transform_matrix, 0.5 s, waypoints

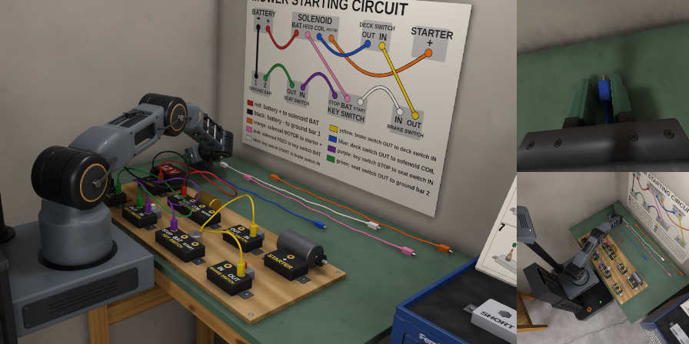R 618 408 873, 0 87 -49, 100 0 1, 22. Base. Camera -314 -972 1448, 62 70 -35, 76 -65 4
matrix: -0.007 1.000 0.001 0.618 0.487 0.002 0.874 0.408 0.874 0.007 -0.487 0.873; gripper: 0.022
base: 0.000 0.000 0.000

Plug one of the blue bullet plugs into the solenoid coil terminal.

matrix: -0.006 1.000 0.010 0.618 0.490 -0.006 0.872 0.408 0.872 0.010 -0.490 0.872; gripper: 0.000
